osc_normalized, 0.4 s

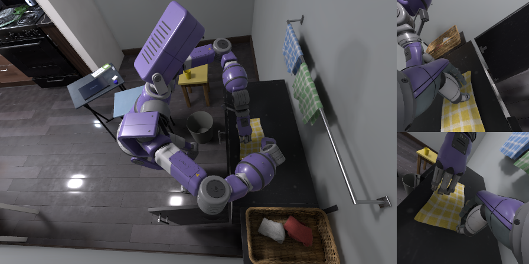R 529 -132 867, 0 0 -100, 21 98 0, 23, tips 15 28 124, 21 66 126, 4 66 126, -13 66 122. L 431 -44 865, 0 0 -100, -19 98 0, 22, tips 15 -28 125, 21 -65 125, 4 -65 126, -13 -66 122. Base. Camera 349 -537 1750, -14 52 -84, 99 3 -15

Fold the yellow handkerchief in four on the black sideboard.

[0.058, 0.075, -0.145, -0.004, -0.012, 0.274, 0.52, 0.000, 0.000, 0.000, 0.000, 0.000, 0.000, 0.000, 0.000, 0.000, 0.000, 0.000, 0.000, 0.023, -0.402, -0.137, -0.005, 0.001, -0.260, 0.54, 0.000, 0.000, 0.000, 0.000, 0.000, 0.000, 0.000, 0.000, 0.000, 0.000, 0.000, 0.000, 0.000, 0.000, 0.000]
